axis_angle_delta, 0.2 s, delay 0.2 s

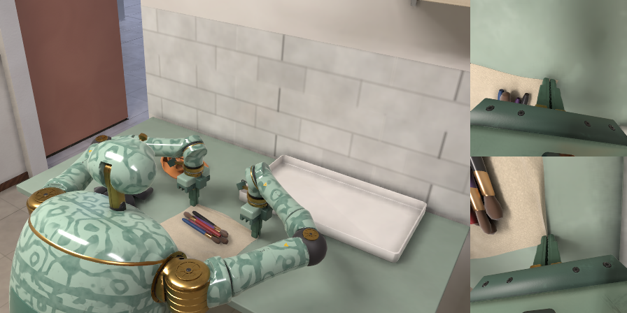R 583 -153 13, 0 0 -100, 99 -11 0, 2. L 599 107 13, 0 1 -100, 99 -11 0, 1. Base. Camera -439 -750 972, 72 48 -50, 57 -82 2

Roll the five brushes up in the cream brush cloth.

right position: 0.0 0.0 0.2; rotation: -0.48 0.88 -0.07 0.1; gripper: 0.0
left position: 0.0 0.0 0.0; rotation: 0.91 0.40 0.02 0.6; gripper: 0.0
base: 0.0 0.0 0.0
